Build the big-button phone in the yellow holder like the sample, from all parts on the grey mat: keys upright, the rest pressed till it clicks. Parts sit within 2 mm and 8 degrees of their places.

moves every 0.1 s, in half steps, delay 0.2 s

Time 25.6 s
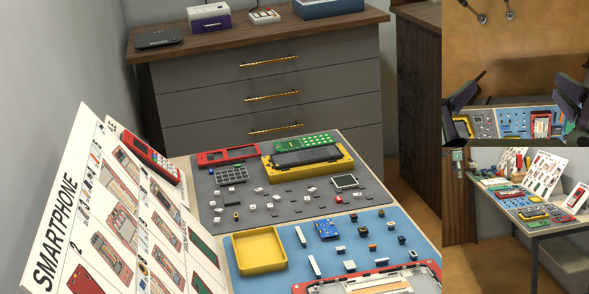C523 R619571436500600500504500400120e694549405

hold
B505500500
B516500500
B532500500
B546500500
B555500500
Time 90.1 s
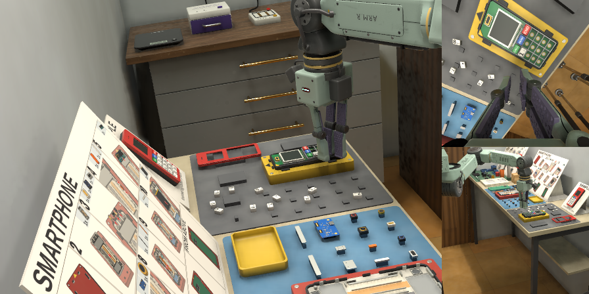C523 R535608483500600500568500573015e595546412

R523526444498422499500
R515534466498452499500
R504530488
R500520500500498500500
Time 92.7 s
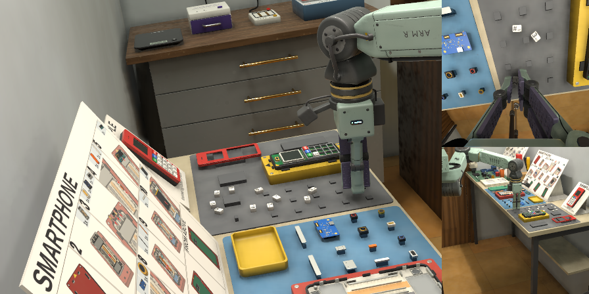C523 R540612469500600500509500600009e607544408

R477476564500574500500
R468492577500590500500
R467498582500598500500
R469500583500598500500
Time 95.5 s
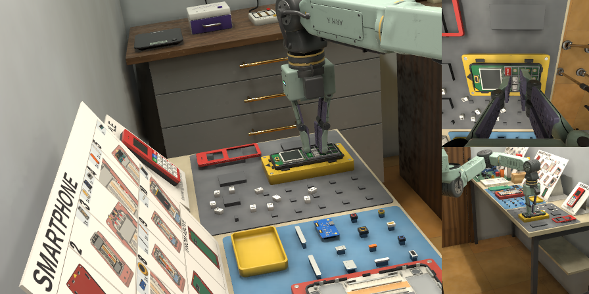C523 R528611502500600500599500511015e575551425

hold
R498494499
R498488493500506500500e503502497
R496486471500536500500e514514483
R493492445500568500500
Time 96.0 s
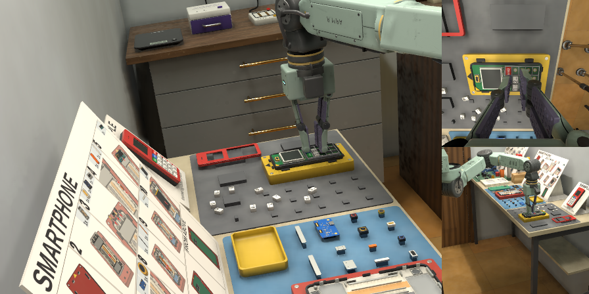C523 R528609502500600500600500509015e575551425

R491496423500592500500
R488502416500602500500
R490514420500598500500
R490526433499582502500
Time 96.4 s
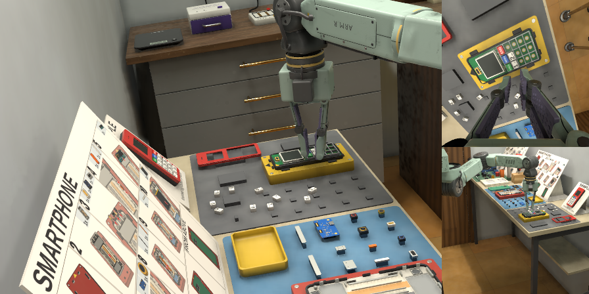C523 R525609485500600501583500444015e582557417

R494534459497550500500
R497532487498520499500
R500520500
hold
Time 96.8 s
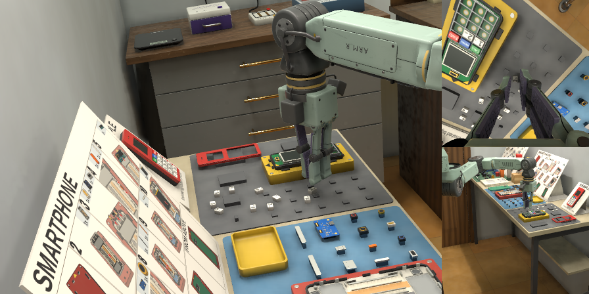C523 R524614478500600500562500422015e587562413

hold
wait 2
R500506500
R500512500500498500500
R500516500
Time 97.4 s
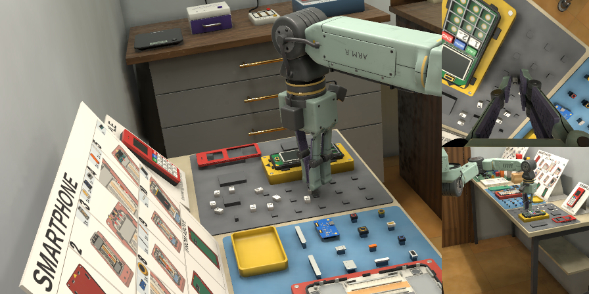C523 R524616478500600500562500422015e587563413

R502514501
R499508502
hold
R500500500
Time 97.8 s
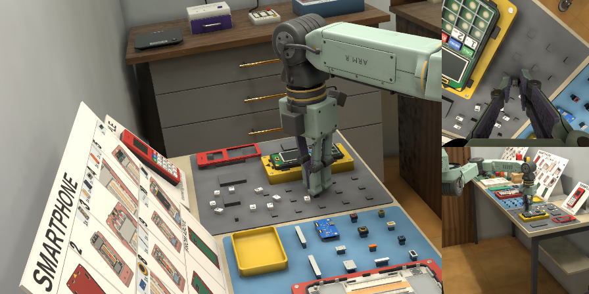C523 R525618478501600500563500422015e587564413

hold
R500500500499500502493
hold
R500500500500500500500
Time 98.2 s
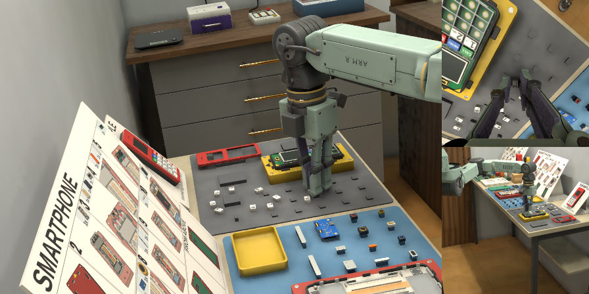C523 R524618478500600500563500422015e587564413

hold
hold
hold
R500484500
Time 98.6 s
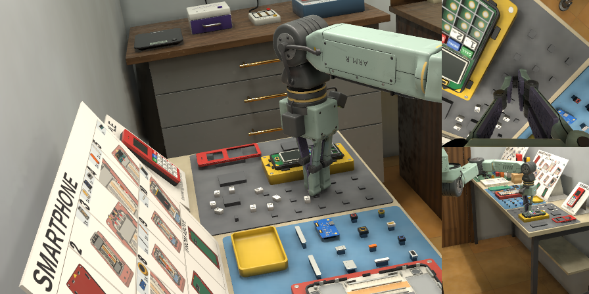C523 R524618478500600500563500422009e587564413

R500466503500498500500
R500450518500482500500
R503450541500460500500
R506464575500430500500
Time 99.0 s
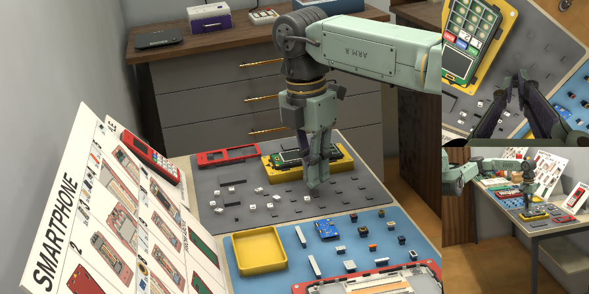C523 R524612480500600500567500425009e586561414

R509482600500404500500
R512496613500392500500
R510502606502396501500
R507508570502430501500
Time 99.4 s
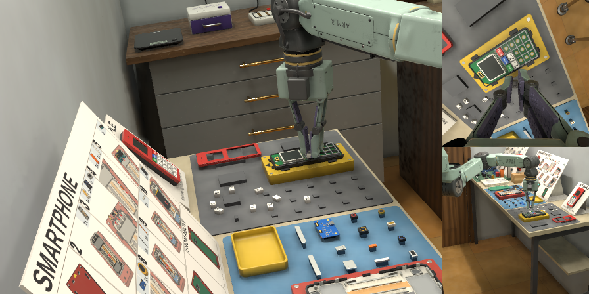C523 R526607498500600499597500477009e576553423

R503510531502468501500
R499508507501490498500
R499504502501496498500
hold
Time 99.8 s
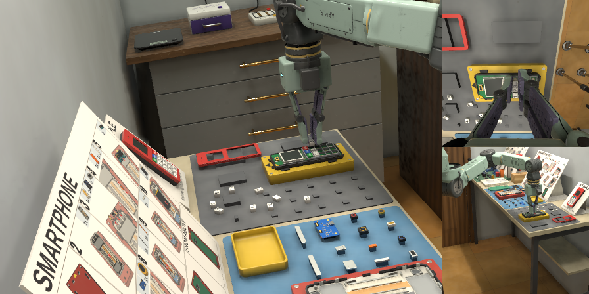C523 R527609508500600500599500511009e571550429

R501500498502500501500
hold
hold
R500504500
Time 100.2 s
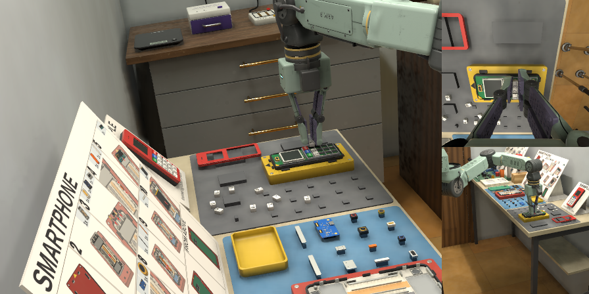C523 R527609508500600500599500511009e571551429

R500508500500498500500
R500508500
R500506500
R500504500
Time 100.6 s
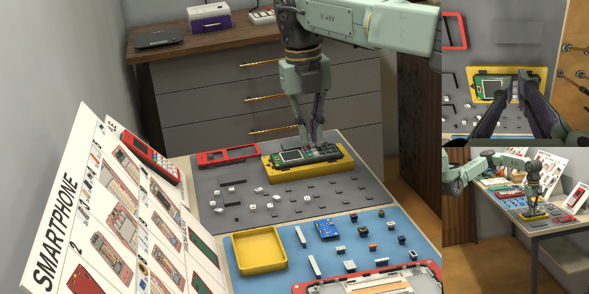C523 R527610508500600500599500512009e571551428

hold
hold
R500500500500500500506
hold
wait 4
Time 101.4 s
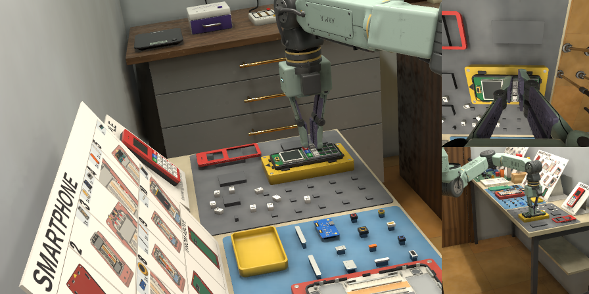C523 R527611508500600500599500512009e571551428

hold
hold
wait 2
R498494499
R497488495
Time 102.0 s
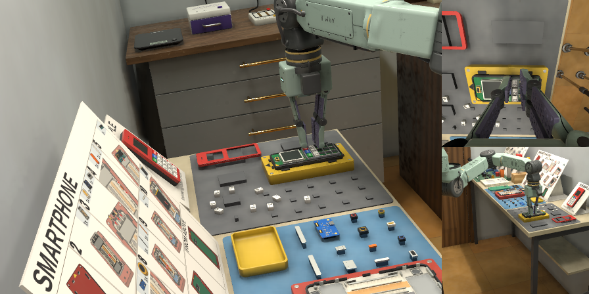C523 R527611508500600500599500512015e571551428

R483486476
R465490454500502500500
R447496432500504500500
R436500417498506499500
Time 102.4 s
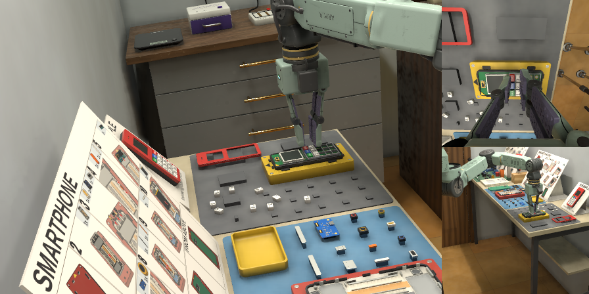C523 R524608503500600500599500511015e573551427

R433500412498506499500
R432500409500506500500
R435500411499506502500
R435502411499506502500
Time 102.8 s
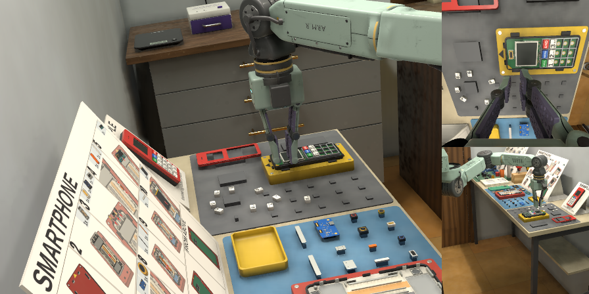C523 R508608483501600501600499506015e576553424

R444514426499506502500
R456526443499504502500
R476534470
R492532491
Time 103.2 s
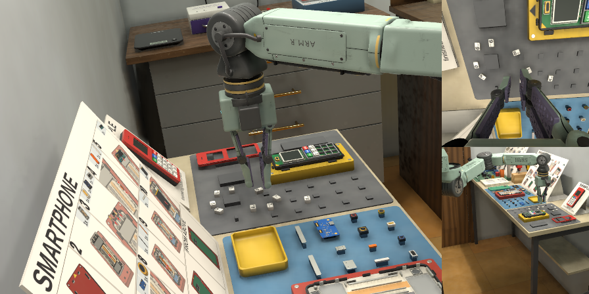C523 R498611470501600500600499503015e575556423

R500520500
R500506503
hold
hold
